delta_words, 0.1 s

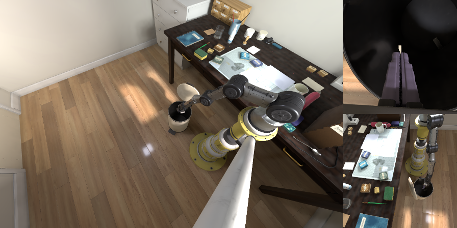R 79 1041 558, -12 94 32, 23 34 -91, 1. Camera 1386, 0 89 45, 100 0 0

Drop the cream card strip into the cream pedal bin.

R up 1 close 1
